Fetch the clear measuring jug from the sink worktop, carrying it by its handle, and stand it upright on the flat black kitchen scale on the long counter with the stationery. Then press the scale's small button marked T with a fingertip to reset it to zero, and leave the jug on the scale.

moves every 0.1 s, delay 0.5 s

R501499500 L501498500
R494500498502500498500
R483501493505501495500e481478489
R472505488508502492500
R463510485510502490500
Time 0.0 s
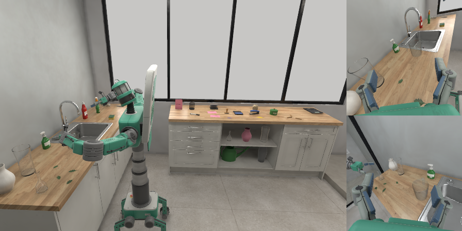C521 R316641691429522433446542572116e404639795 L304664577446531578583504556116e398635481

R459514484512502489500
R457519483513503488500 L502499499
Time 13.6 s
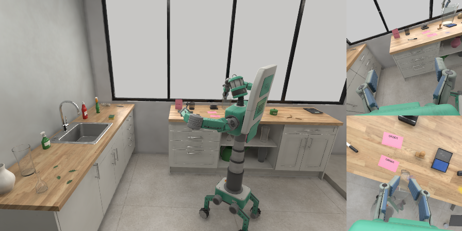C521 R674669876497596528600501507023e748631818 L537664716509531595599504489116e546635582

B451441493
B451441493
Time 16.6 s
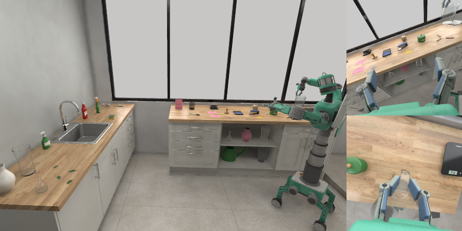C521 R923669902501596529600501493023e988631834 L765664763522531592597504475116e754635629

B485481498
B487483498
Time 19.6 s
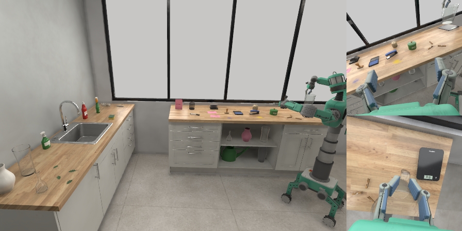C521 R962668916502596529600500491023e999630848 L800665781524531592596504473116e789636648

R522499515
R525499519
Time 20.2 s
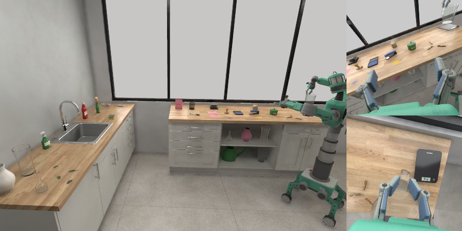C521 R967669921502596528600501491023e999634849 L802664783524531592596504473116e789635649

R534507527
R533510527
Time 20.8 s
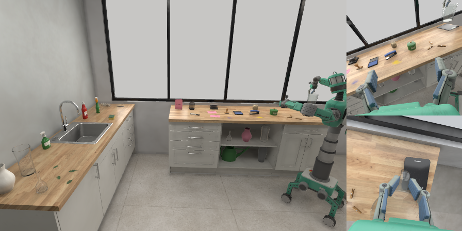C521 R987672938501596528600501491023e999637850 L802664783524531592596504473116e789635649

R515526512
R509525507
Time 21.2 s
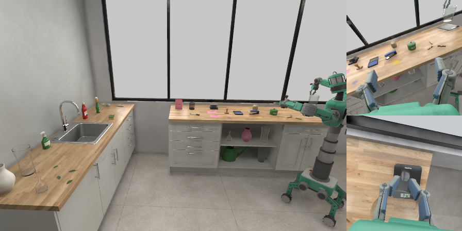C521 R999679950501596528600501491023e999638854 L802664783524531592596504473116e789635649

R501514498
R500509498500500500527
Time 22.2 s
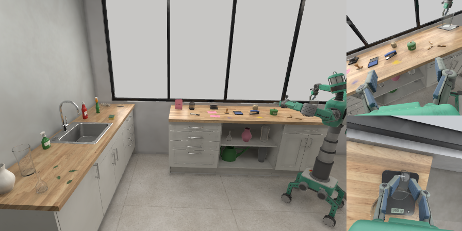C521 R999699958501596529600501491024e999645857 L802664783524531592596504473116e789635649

hold
R498497497
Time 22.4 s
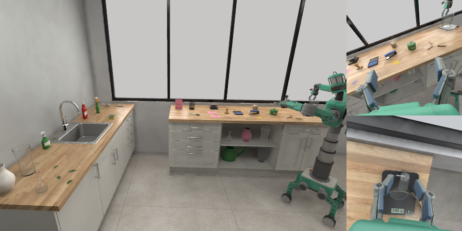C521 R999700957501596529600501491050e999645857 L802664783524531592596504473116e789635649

hold
R499497497
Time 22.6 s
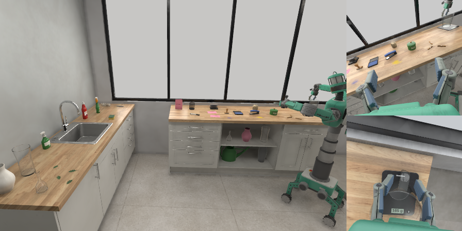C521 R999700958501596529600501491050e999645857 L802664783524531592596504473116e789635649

hold
hold
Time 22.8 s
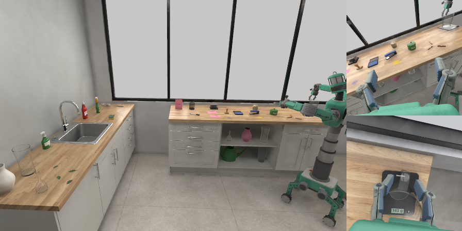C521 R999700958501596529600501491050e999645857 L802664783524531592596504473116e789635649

R501485497
R502471494
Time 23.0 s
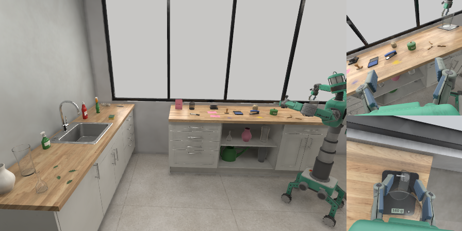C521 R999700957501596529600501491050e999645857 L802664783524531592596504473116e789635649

R504464486501501500500
R508465475501502500460
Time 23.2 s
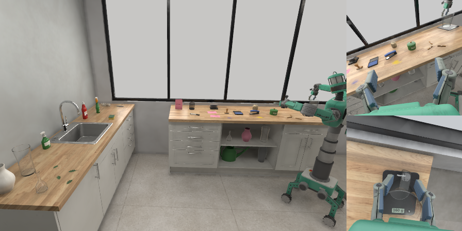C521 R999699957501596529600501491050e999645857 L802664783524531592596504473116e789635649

R513474463500507499460e535518480
R516484456501512499460e539539477
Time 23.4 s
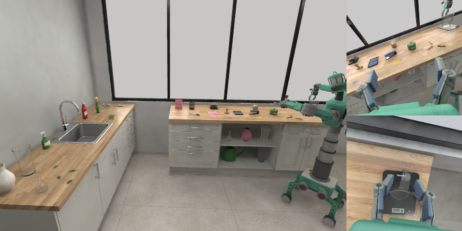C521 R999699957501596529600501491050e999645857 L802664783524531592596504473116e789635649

R517494454502515499500
R517500454502517498500
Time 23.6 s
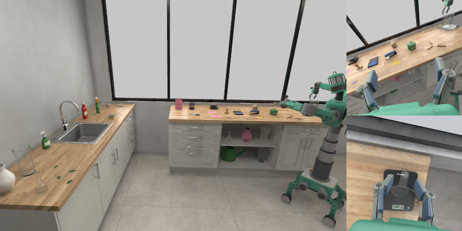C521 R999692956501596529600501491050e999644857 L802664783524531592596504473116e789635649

R516504455501518498468e518542482
R515507456501518498500e517530479
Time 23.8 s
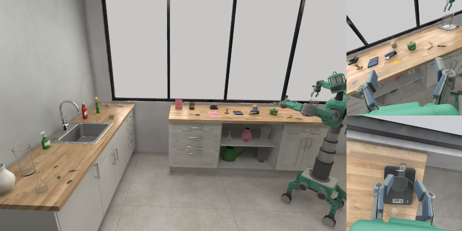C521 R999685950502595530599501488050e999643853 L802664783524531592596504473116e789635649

R516511458501518497500
R514516460502518498500e513526478
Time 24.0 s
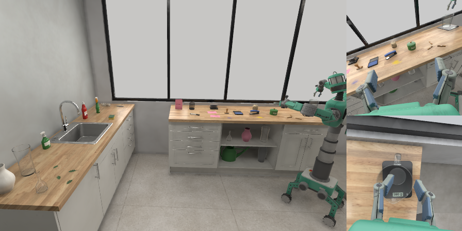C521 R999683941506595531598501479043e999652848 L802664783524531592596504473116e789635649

R512524462501518499500e513524476
R511531466501518498500e513518475
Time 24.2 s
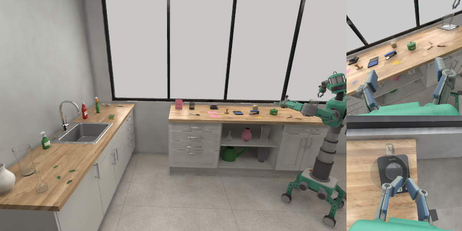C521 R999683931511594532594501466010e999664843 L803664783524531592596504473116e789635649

R507539476501516498500e511512478
R502544486501514499500e508508483
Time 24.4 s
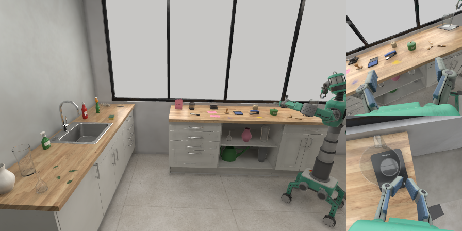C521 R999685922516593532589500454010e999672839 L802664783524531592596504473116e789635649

R497546497501509500500
R493544506500504500500
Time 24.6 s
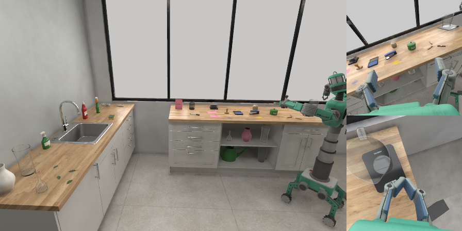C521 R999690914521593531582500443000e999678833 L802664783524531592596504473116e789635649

R492537511
R492530512500500500500
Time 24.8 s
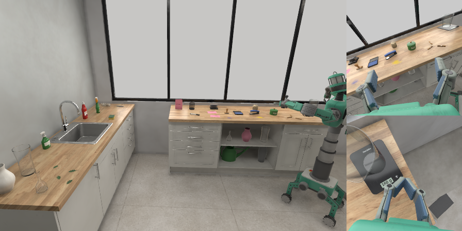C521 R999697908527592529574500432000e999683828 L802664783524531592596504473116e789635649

R494522510
R496515507
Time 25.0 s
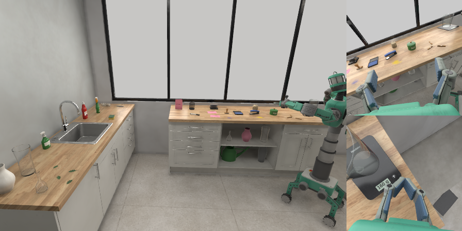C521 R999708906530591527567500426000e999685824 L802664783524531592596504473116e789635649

R497510503
R499508500
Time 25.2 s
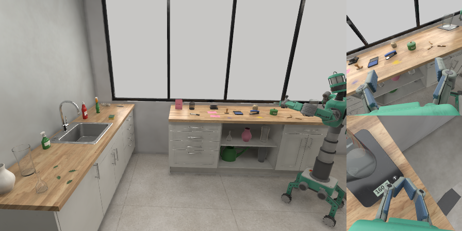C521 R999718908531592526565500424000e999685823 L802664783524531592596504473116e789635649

R500507498
R500506498
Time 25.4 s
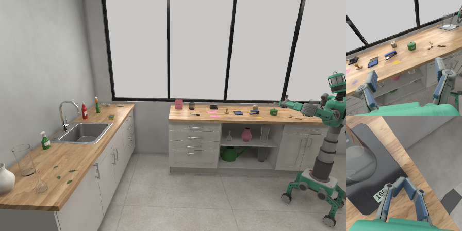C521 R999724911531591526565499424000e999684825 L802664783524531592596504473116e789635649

R500505499
R500504499
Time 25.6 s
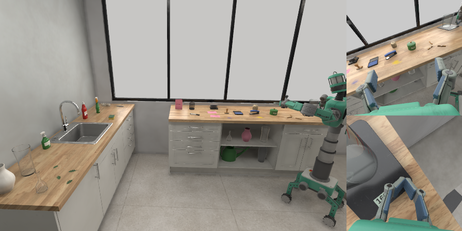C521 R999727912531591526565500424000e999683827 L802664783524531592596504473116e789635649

hold
hold
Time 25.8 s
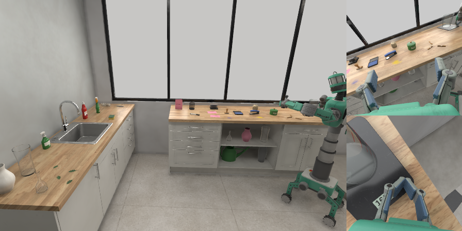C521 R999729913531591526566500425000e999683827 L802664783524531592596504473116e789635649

hold
R500490496
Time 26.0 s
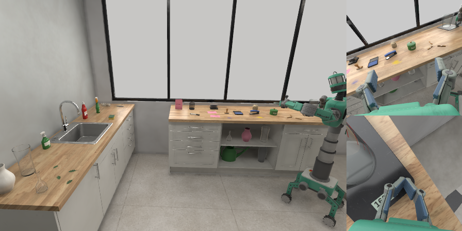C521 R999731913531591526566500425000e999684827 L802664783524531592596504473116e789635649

R500476492500500500540
R500464483500500500540
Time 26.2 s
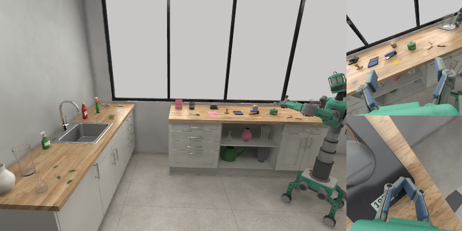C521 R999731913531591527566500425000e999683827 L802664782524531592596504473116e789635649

R500459472500500500540
R500463463500500500540
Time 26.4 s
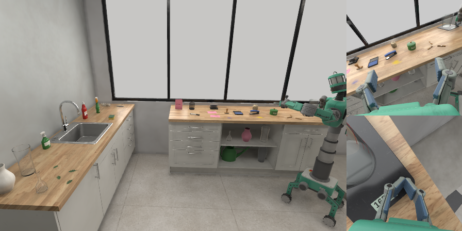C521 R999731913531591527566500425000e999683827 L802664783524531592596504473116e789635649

R500469459500500500540e510502480
R501477461499500500540e512493480
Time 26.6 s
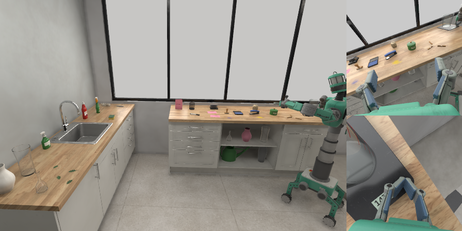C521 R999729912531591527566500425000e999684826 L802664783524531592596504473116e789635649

R501483466499501500540e511489482
R500490480499501500540e506491491
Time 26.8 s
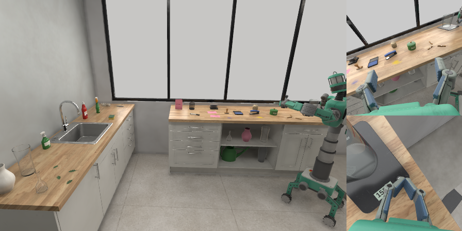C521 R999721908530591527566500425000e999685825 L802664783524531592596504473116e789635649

R500496493499500500540
R500499499500500499540
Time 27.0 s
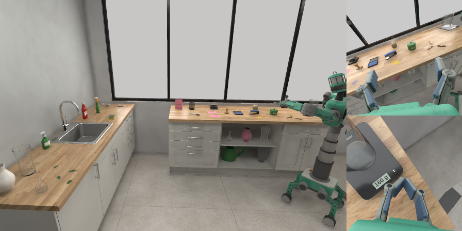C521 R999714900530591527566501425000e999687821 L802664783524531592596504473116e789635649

R500499499500500500540
R500498498500500500540
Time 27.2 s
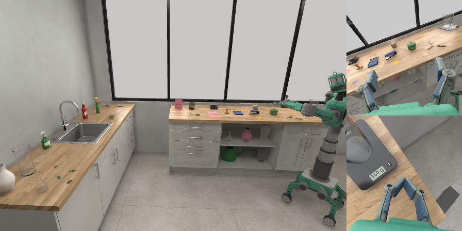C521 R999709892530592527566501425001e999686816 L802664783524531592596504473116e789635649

R500498498500500500530
hold
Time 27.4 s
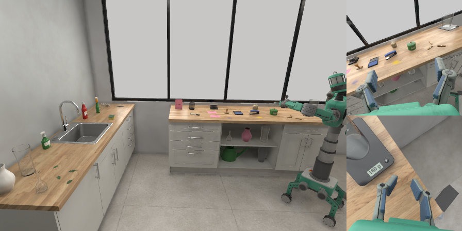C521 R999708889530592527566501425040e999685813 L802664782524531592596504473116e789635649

hold
hold
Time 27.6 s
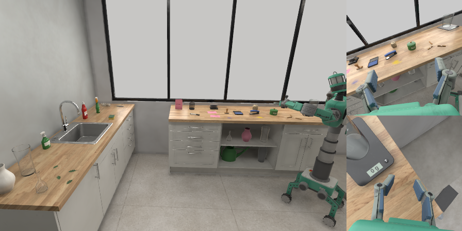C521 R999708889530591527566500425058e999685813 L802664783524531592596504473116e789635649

hold
hold
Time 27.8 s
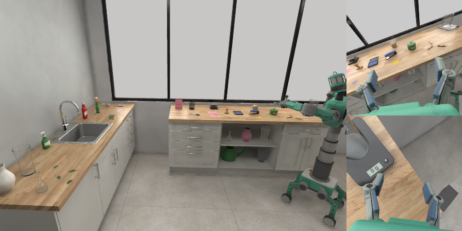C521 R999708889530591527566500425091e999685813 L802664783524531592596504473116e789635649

R500499499
hold
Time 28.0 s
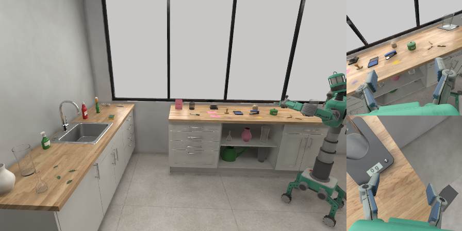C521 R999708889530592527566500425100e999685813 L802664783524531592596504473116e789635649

R500498499
hold
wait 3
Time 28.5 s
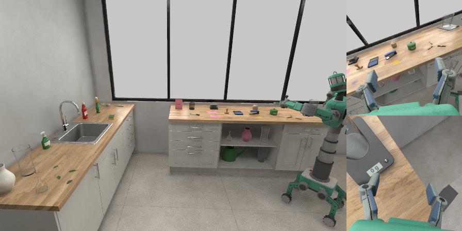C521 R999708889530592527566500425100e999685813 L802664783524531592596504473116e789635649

hold
hold
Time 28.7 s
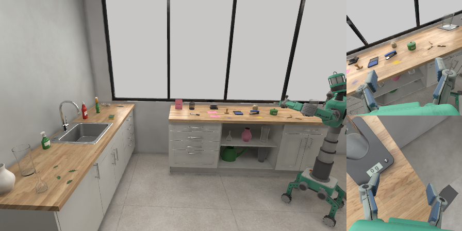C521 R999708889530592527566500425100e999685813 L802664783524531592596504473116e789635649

hold
hold
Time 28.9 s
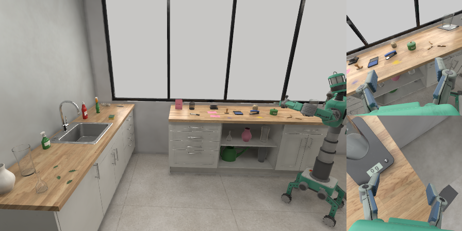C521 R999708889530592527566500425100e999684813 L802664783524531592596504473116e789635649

hold
hold
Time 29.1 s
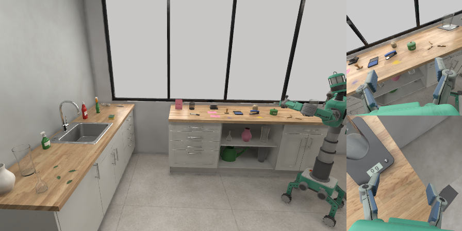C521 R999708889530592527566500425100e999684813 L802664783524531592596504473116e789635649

hold
hold
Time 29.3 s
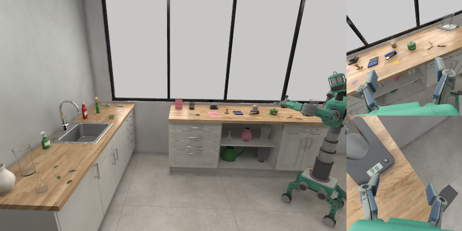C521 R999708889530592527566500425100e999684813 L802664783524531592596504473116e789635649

done
